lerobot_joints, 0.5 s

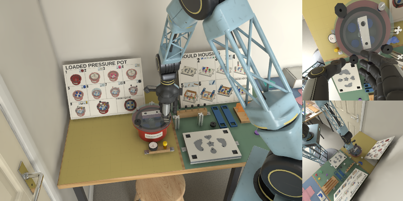R joints 4 32 -25 119 23 34 22, 572 -233 163, 0 0 -100, 39 -92 0, 39, tips 0 -32 175, 30 30 178, 0 31 178, -30 30 178. Torso joints 559. Camera 137 536 974, 43 -64 -64, -85 -53 -4
{"j1.pos": 4.3, "j2.pos": 32.1, "j3.pos": -24.6, "j4.pos": 118.7, "j5.pos": 23.4, "j6.pos": 33.9, "j7.pos": 21.8, "grip.pos": 26, "thumb_x.pos": 0.0, "thumb_y.pos": -32.1, "thumb_z.pos": 175.4, "index_x.pos": 30.3, "index_y.pos": 30.2, "index_z.pos": 177.9, "middle_x.pos": 0.0, "middle_y.pos": 30.5, "middle_z.pos": 178.1, "ring_x.pos": -30.3, "ring_y.pos": 30.4, "ring_z.pos": 177.7, "t1.pos": 558.8}

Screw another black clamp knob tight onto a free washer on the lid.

{"j1.pos": 16.1, "j2.pos": 30.2, "j3.pos": -10.4, "j4.pos": 118.7, "j5.pos": 9.6, "j6.pos": 32.4, "j7.pos": -25.0, "grip.pos": 26, "thumb_x.pos": 0.0, "thumb_y.pos": -32.3, "thumb_z.pos": 175.4, "index_x.pos": 30.3, "index_y.pos": 29.5, "index_z.pos": 177.7, "middle_x.pos": 0.0, "middle_y.pos": 31.0, "middle_z.pos": 178.2, "ring_x.pos": -30.3, "ring_y.pos": 30.6, "ring_z.pos": 177.7, "t1.pos": 559.4}
